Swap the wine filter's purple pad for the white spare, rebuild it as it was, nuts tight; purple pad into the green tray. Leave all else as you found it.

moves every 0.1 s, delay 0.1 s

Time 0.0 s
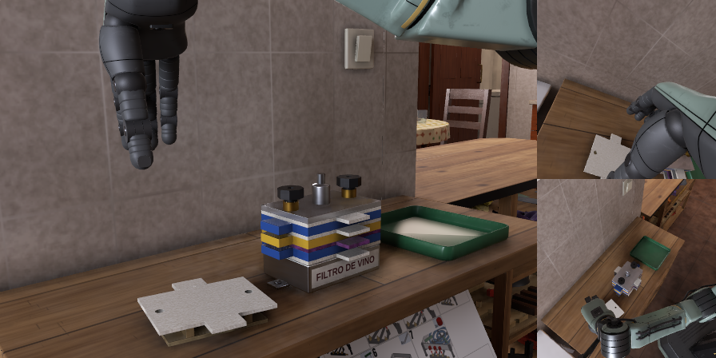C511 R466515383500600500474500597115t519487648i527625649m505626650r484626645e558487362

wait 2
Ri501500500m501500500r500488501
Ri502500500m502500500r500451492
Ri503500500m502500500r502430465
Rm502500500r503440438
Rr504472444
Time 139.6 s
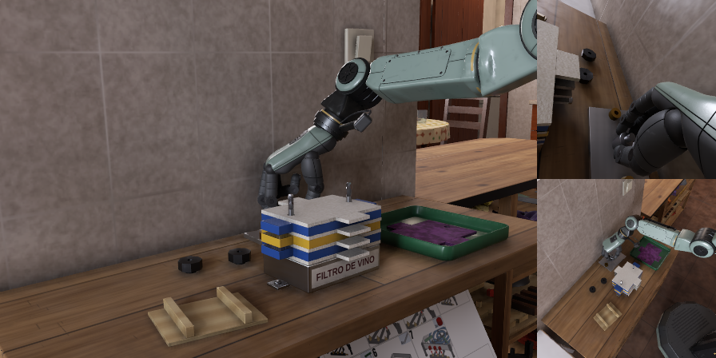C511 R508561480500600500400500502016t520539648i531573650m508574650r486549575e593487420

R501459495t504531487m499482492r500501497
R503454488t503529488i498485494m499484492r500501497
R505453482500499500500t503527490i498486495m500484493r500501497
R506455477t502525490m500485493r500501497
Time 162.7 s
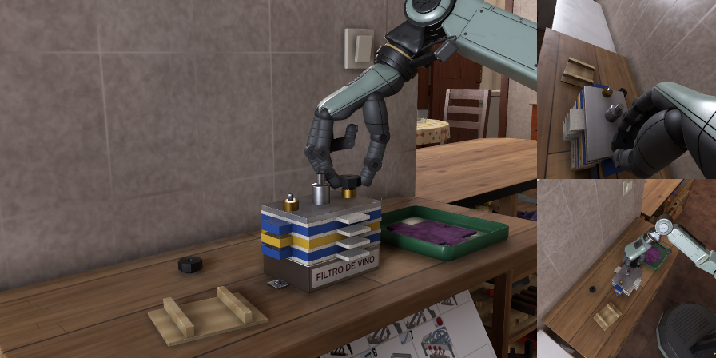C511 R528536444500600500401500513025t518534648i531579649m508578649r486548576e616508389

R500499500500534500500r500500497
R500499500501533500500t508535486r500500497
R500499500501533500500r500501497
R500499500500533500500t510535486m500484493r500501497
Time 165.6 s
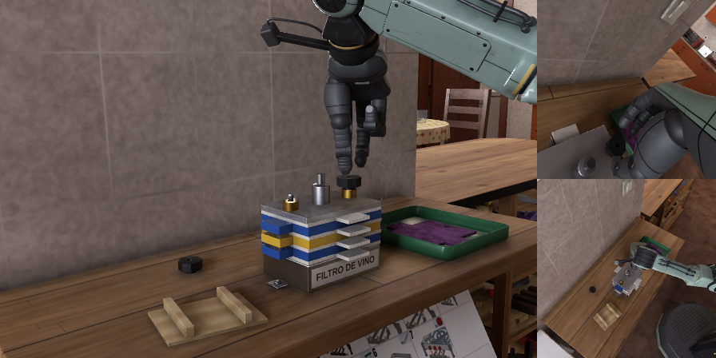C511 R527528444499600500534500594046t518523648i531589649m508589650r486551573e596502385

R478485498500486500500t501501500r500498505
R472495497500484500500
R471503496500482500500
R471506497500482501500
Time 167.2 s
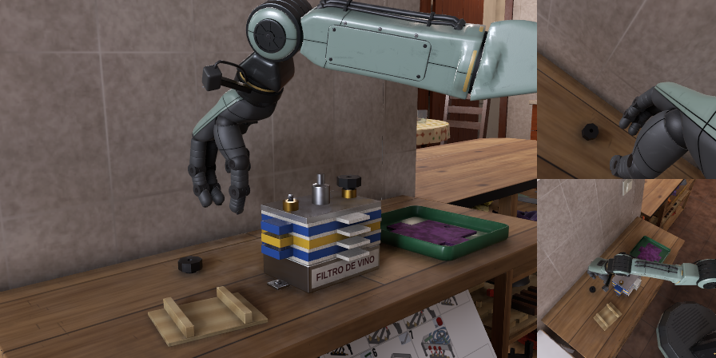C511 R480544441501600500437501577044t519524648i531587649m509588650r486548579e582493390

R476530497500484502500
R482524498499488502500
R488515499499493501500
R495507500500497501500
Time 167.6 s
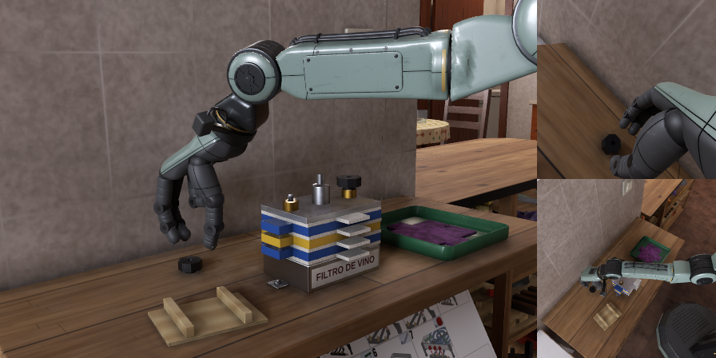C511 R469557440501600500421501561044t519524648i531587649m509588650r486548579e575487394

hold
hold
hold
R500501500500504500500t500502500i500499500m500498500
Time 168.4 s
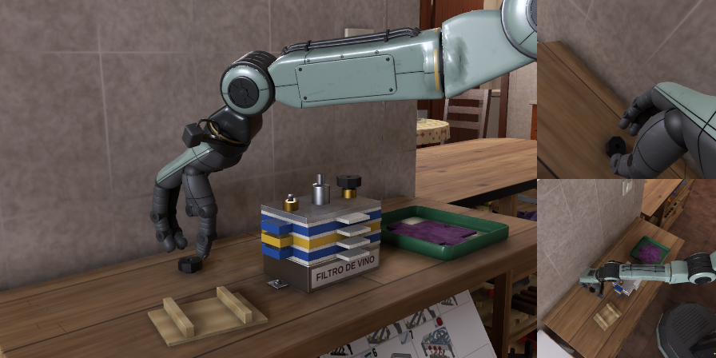C511 R468559440500600500426500568040t519527648i531587650m508586650r486548579e572485393

R501504500501515500500t500499500i500499500m499500500r500500501
R500508500501512500500m500501500r500500501
R500511500500509500500i500502501
R500510500
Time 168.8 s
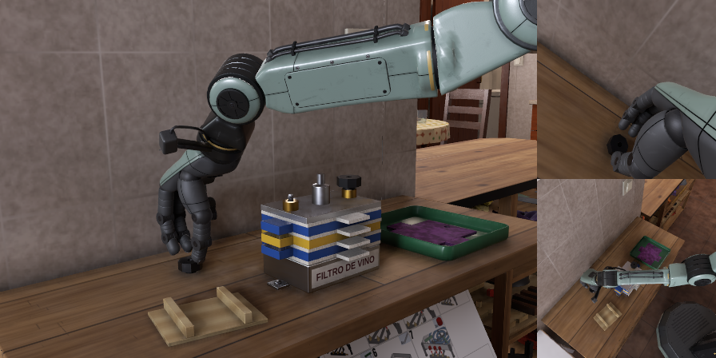C511 R468561440500600500443500582038t519528648i531585650m508585649r486548579e568482391

R501509499
R501505500500500500500
R500501500
R500500500
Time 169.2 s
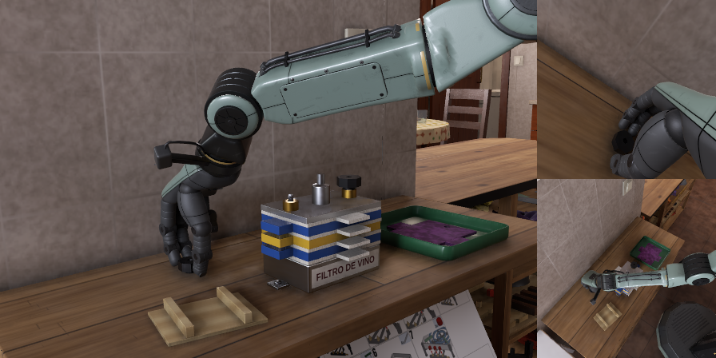C511 R468565440500600500446500584041t519526648i531586650m508586649r486548580e566480392

hold
Rt500501501i500497500m500499501
Rt500505501i500494500m500495501
Rt500508500i500494500m500492500
Rt500506500i500494500
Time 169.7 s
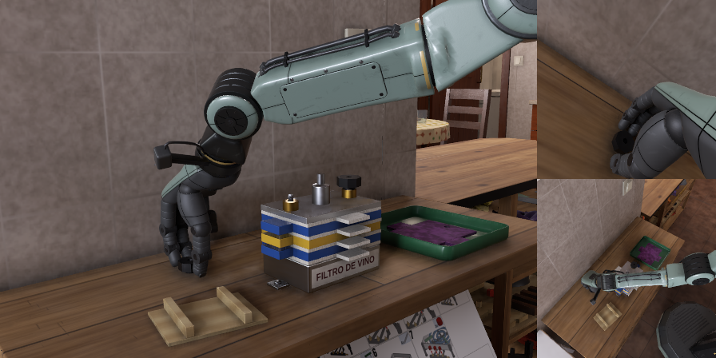C511 R468565440500600500446500584035t519528649i531582650m508583650r486548580e566480392

Rt500506500i500494500m500494500
Rt501507498i500496499m500497499
Rt502521494i499491497m499491496r500500497
Rt503532488i498486495m499486493r500500496
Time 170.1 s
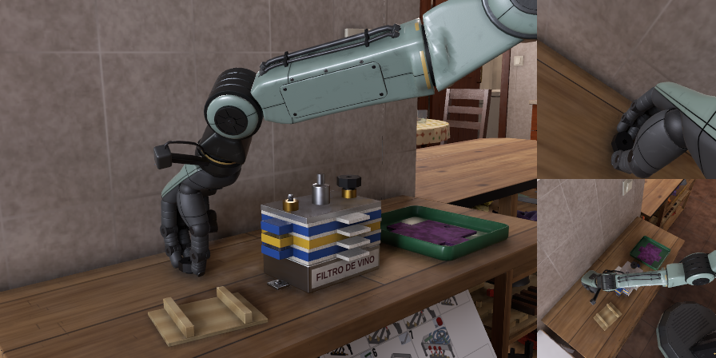C511 R468565440500600500446500584028t519532649i531579650m508579650r486548580e566480392

R500498500t502524493i498489497m499490496
R500491500t502517495i498491497m500492497r500500496
R501482500500499500500
R504477499500496500500r500500497
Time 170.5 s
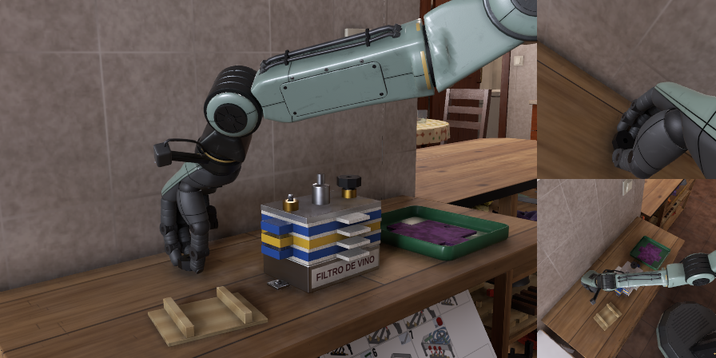C511 R468562440500600500446500584026t520534648i531579650m507578650r486548575e568482391

R508475498500492500500t501518495r500501497
R510475498500488500500t502523493i498488497m500490496r500501497
R513477497500485500500t502527491i498486496m500488495r500501497
R515479496500482499500r500501497
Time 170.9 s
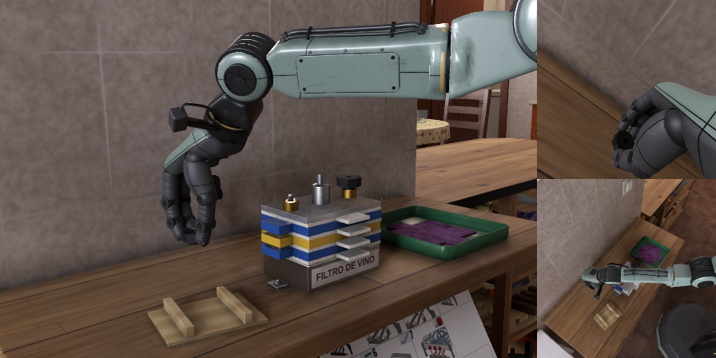C511 R471551438499600500434499575026t520534648i531579650m508578649r486549571e578490390

R515480496500481499500t502526491
R515480496499482500500t502525492r500501498
R516481496499482500500
R516481497500482500500
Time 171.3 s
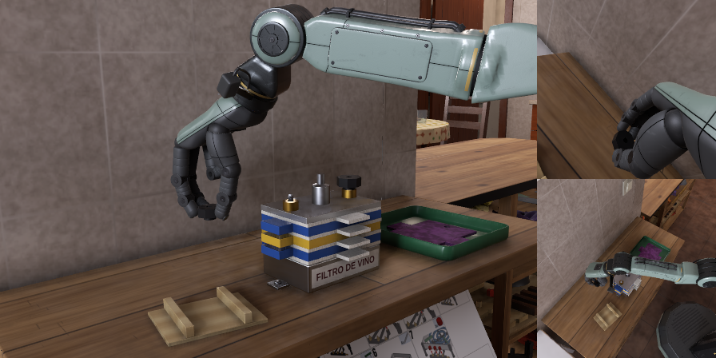C511 R477543436500600500418500557025t519534648i531579650m508578649r486550568e584495390

R515482496500482500500
R515483496499482499500
R515484496499481499500t502524493i498487496m500489496r500501500
R515486497499481499500
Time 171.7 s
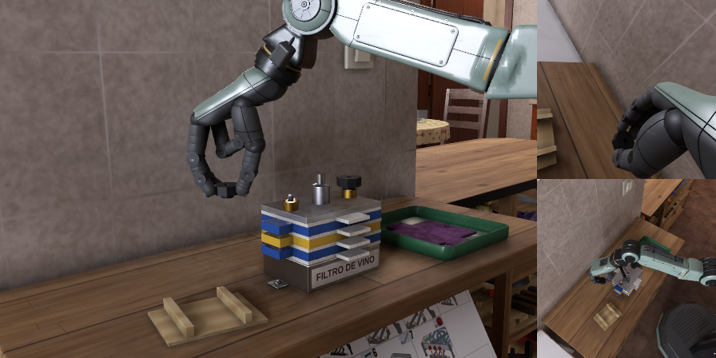C511 R484535434499600501405499532025t519534648i531579650m508578649r486551568e590498392

R515488497499482499500
R515489496499482500500
R515490496499482500500t502523493i498488497m500490496
R515491496500482499500
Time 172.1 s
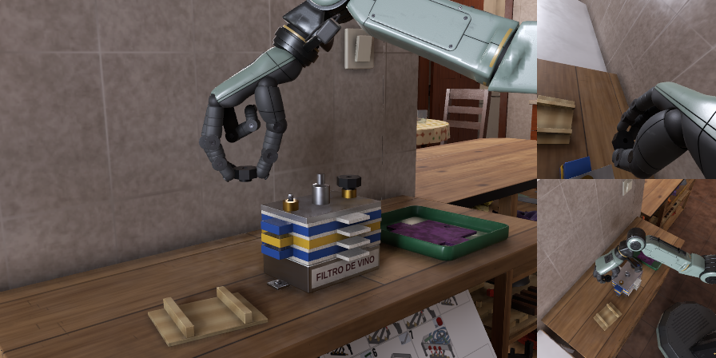C511 R491529432499600500400499504025t519534648i531578650m508578650r486552568e593498394

R515491497500482499500
R515492497499482499500t501522493
R515492497499482499500t501521493
R515492496499482499500
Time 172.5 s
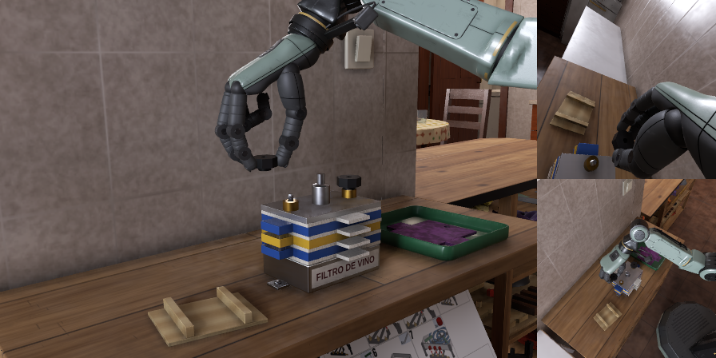C511 R498526430500600501403500477025t519534648i531579650m508578650r486552568e594498397

R515493496499482499500i498489496
R513501497499484500500
R509515498499488499500t503523493i498488496
R505522499500493499500t503522494i498489497
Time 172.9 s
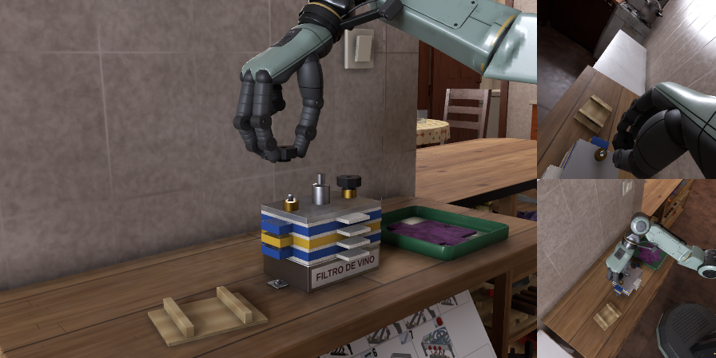C511 R504524428499600500414499450025t519534648i531578649m508578649r486552568e594497400

R502518500t502518495i498490497m500492497
R501511500
hold
R500500500
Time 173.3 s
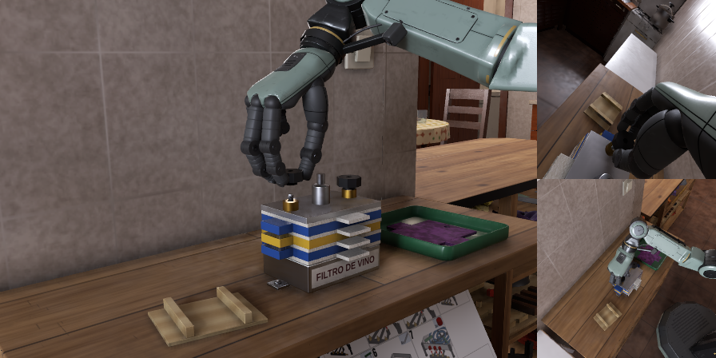C511 R505531427500600500416500446026t519534648i531578650m508578650r486552568e595498399

hold
hold
R500504500
R500508500
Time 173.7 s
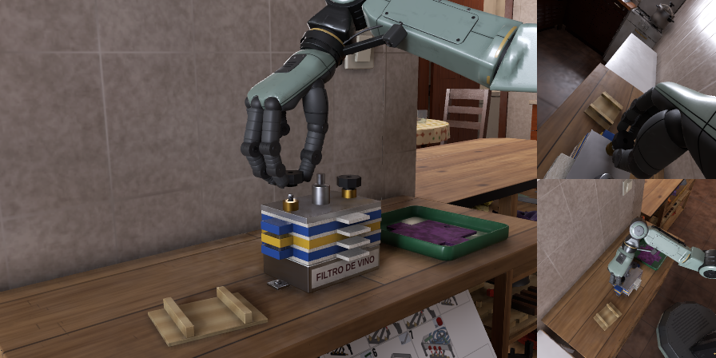C511 R505532427500600500416500446026t519534648i531578650m508578650r486552568e595498399

R501509500
R500508500500503500500
R500505500500516500500
R500501499500531500500
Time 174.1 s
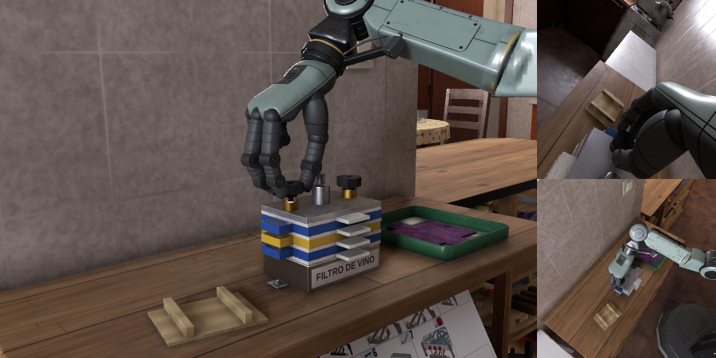C511 R505535428500600500410500456026t519534648i531578649m508578649r486552568e598500397

R501499499500537500500t502522494i498488497m500491497
R501500499500537500500t503525492i497487496m500489496
R500500499501535500500t504527491i497486496m500487495
R500500499501535500500
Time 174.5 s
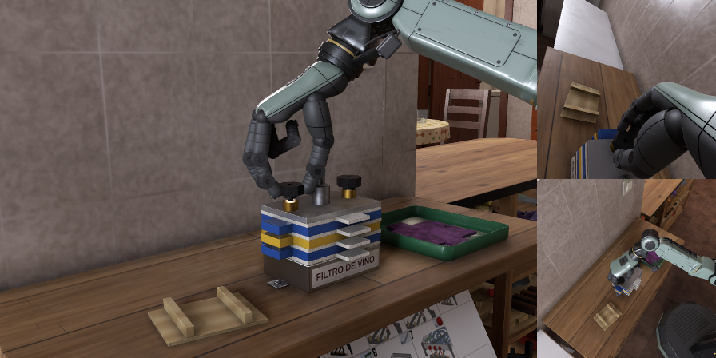C511 R505535427500600499400500503025t518534648i531579650m508579650r486552568e604504390

R500500499501534500500
R500500499500534500500
R500499499500534500500t505525492m499488495
R500500499501534500500
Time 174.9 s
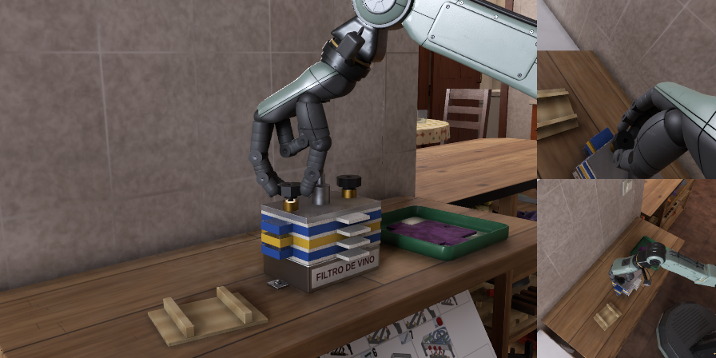C511 R505535427500600499415500553025t518534648i531579650m508579649r486552568e608506383

R500500499501534500500
R500499499500530499500
R500499499500518499500
hold
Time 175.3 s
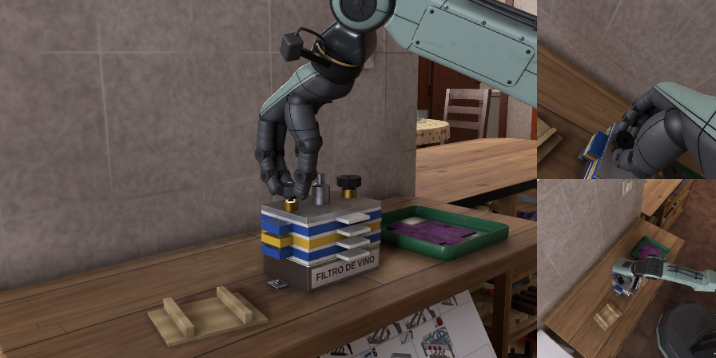C511 R505535427499600500448500585025t519534648i530579650m507578649r486552568e604506379

R500499499
hold
Rt502517495i499490497m500492497
Rt501505499i500497499m500498499
R500499500500499500500t500499500i500501500m500501500
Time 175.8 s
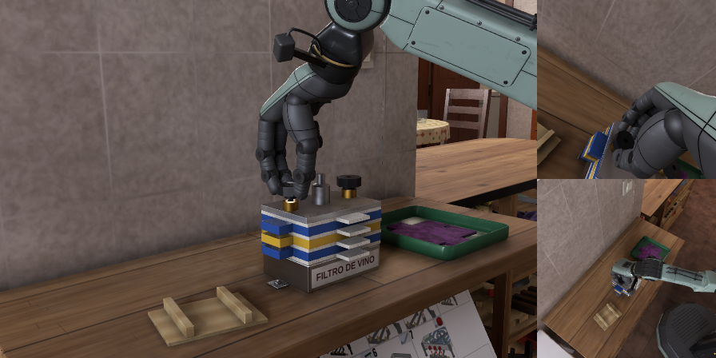C511 R505535427500600500450500586026t519534648i531579650m507579649r486552568e603505379

hold
Ri499501500m500501500
R500499500500499500500t500499500
R500499500500496500500t500497500i500503500m500503500
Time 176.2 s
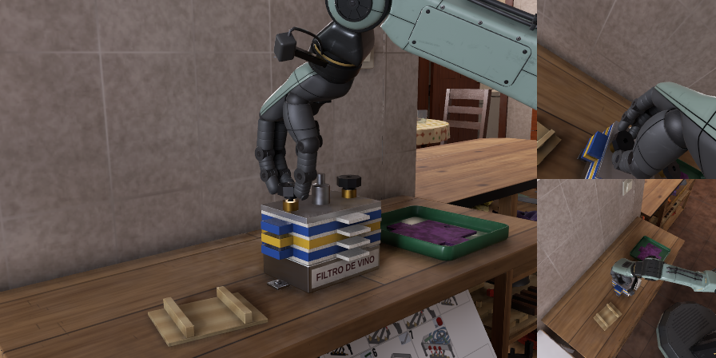C511 R505535427500600500449500586030t519532648i531581650m507581650r486552568e603505379

R501500500500484500500t500493500i500506500m500506500r500498504
R501500500500471500500m501507500r500497507
R501500501500466500500t501497500i500503500m501503500r500497508
R501499501500466500500r500499507
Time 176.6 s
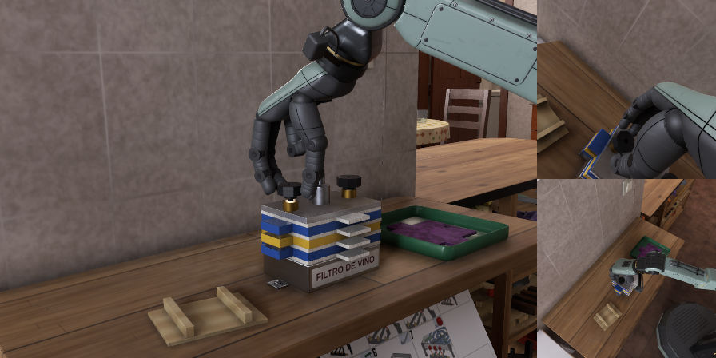C511 R505535427500600500425500566042t519526648i530586650m508587650r486549573e606506380

R500500500500467500500r500500505
R500500500499467500500
R500500501499467500500r500500502
R500500502499466501500
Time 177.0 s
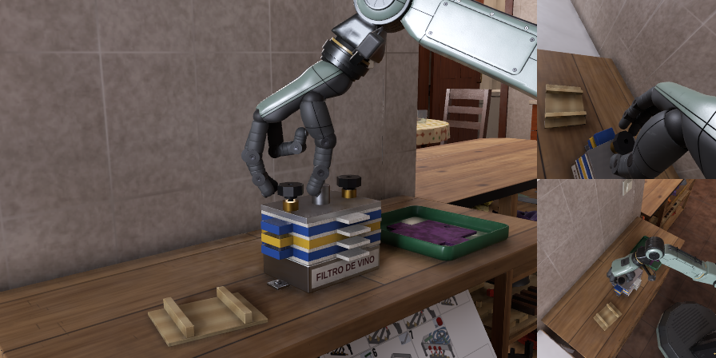C511 R505535427500600500401500515042t520526648i530587650m508586650r486548579e606505386

R501500501499465500500
R500500501500464500500
R500500501500462500500
R499500499499462500500
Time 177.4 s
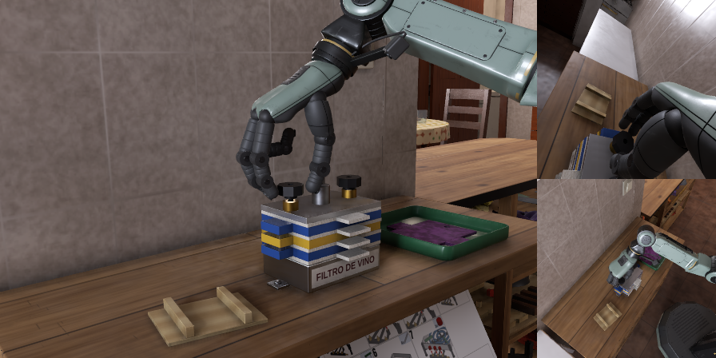C511 R505535427500600501406500467042t520526648i530587650m508586650r486548580e601502393

R497500490499475499500
R494501480
R492501477500499500500
R489500481t501506500
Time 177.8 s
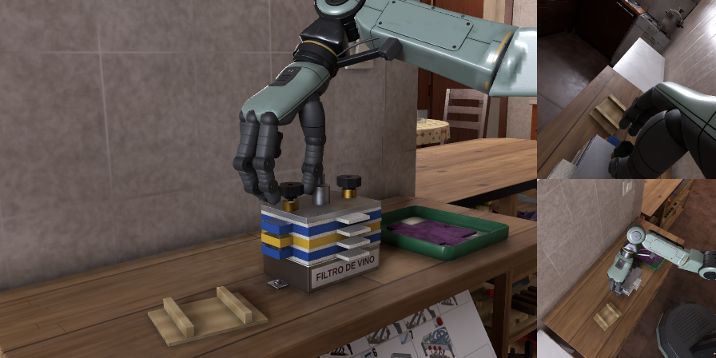C511 R504535422500600500420500440049t519519649i530587650m508586650r486548580e594498398

R484500489t499510499
R479501497t497512499
R480500506t494511499
R485500515t490507499
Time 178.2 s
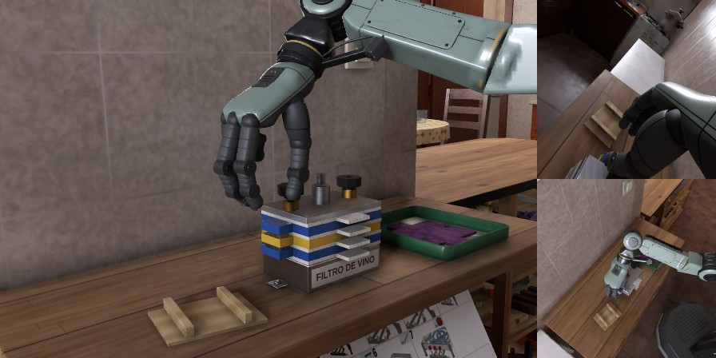C511 R497536418500600500420500441039t527529648i530587650m508586650r486548580e591497397

R493501520t490500500
R502501521t492495500
R511501517t495491501
R516501511t498489502
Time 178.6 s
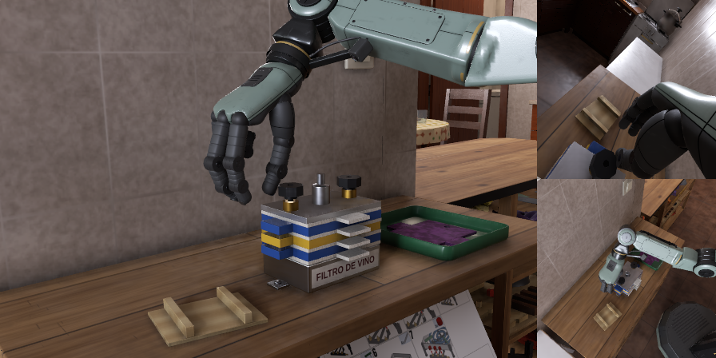C511 R496535426500600500420500440031t514536647i530587650m508586650r486548580e588493401

R519502502t502488502
R519502495t505489502
R515501488t509492501
R508501482t511498501
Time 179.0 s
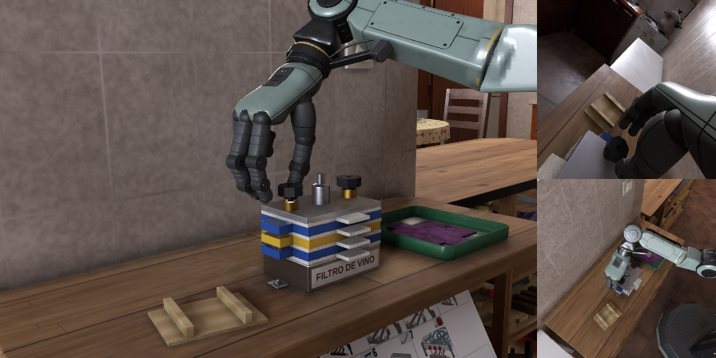C511 R502536426499600500420499440046t511521648i530587650m508586650r486548580e592496400

R499501481t510503500
R491501483t508508500
R484500489t504511500
R481500497t500513499
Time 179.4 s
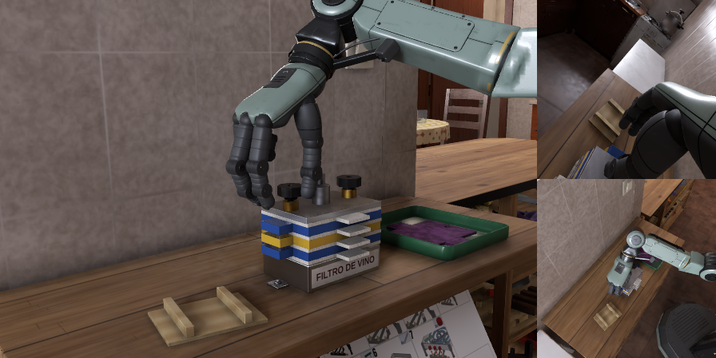C511 R501536419500600500420500440051t525516649i530587650m508586650r486548580e594498396

R482500506t496512499
R485500514t493509499
R492500520t491502500
R501501521t489497500
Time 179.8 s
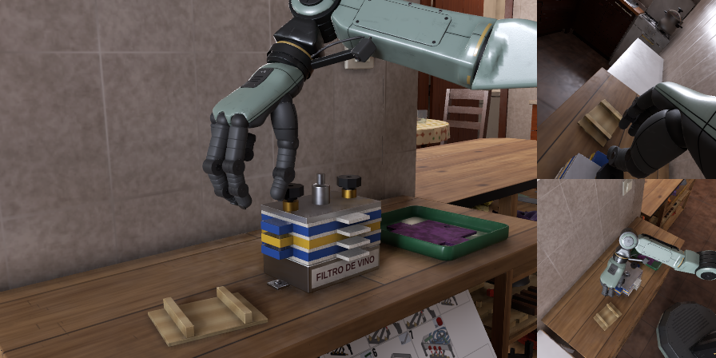C511 R494536421500600500420500441032t527535647i530587650m508586650r486548580e588495398

R511502517t490491501
R518502513t493487502
R520502504t498484502
R520502495t503485502
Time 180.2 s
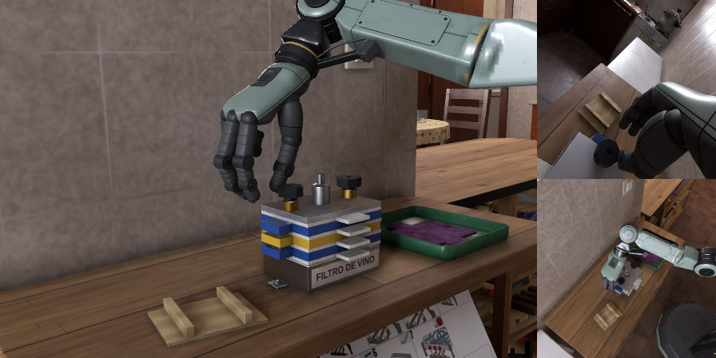C511 R498535427499600500420499440035t512533647i530587650m508586650r486548580e589494401

R515501487t507490502
R508501482t510496501
R499501481t510501501
R491501483t509507500
